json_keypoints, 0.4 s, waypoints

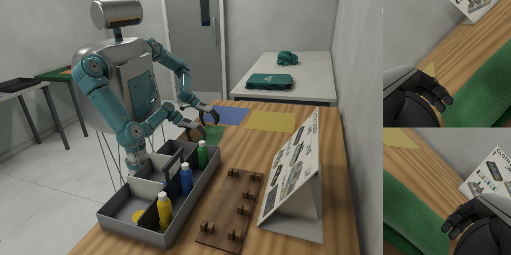R 381 34 31, 26 0 -97, 97 -1 26, 56, tips 15 7 124, 21 78 125, 4 78 125. L 385 231 32, 25 0 -97, -97 1 -25, 57, tips 15 -6 124, 21 -79 125, 4 -78 125. Base. Camera 843 -1010 678, -38 81 -45, 92 38 -9
{"right": {"points": [350.5, 34.7, 146.5, 344.7, 35.0, 20.7, 418.2, 33.9, 40.3], "thumb": [15.2, 7.2, 124.4], "index": [21.2, 78.4, 125.2], "middle": [4.3, 78.1, 125.1]}, "left": {"points": [354.8, 231.0, 147.6, 347.8, 231.3, 21.7, 422.6, 230.4, 41.3], "thumb": [15.0, -6.0, 123.6], "index": [21.3, -78.7, 125.4], "middle": [4.0, -78.2, 125.3]}, "base": [0.0, 0.0, 0.000]}

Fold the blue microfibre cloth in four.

{"right": {"points": [378.5, -30.1, 231.0, 346.6, -27.0, 110.4, 414.8, -33.7, 111.6], "thumb": [15.2, 14.3, 124.5], "index": [21.2, 78.3, 124.9], "middle": [4.3, 78.3, 125.1]}, "left": {"points": [449.8, 183.7, 181.0, 419.1, 191.8, 60.2, 485.9, 175.1, 61.8], "thumb": [15.0, -14.9, 124.3], "index": [21.0, -78.1, 124.7], "middle": [4.0, -78.9, 125.5]}, "base": [0.2, 0.2, 0.000]}
